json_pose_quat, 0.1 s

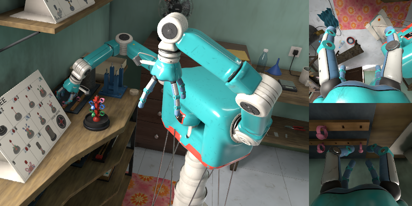R 496 -539 888, 35 -30 -89, 94 11 33, 42, tips 0 -28 123, 28 0 123, 0 27 123, -28 0 123. L 413 204 1260, 0 0 -100, 0 -100 0, 126, tips 0 73 123, 73 0 123, 0 -73 123, -73 0 123. Base. Camera 864 817 1679, -49 -72 -49, -85 51 10
{"right": {"position": [0.496, -0.539, 0.888], "rotation": [0.236, 0.666, 0.707, 0.009], "gripper": 0.042, "thumb": [0.000, -0.028, 0.123], "index": [0.028, 0.000, 0.123], "middle": [0.000, 0.027, 0.123], "ring": [-0.028, 0.000, 0.123]}, "left": {"position": [0.413, 0.204, 1.260], "rotation": [0.001, 1.000, -0.001, -0.001], "gripper": 0.126, "thumb": [0.000, 0.073, 0.123], "index": [0.073, 0.000, 0.123], "middle": [0.000, -0.073, 0.123], "ring": [-0.073, 0.000, 0.123]}, "base": [0.000, 0.000, 0.000]}

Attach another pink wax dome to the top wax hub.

{"right": {"position": [0.498, -0.540, 0.884], "gripper": 0.036, "thumb": [0.000, -0.023, 0.123], "index": [0.022, 0.000, 0.123], "middle": [0.000, 0.022, 0.123], "ring": [-0.022, 0.000, 0.123]}}
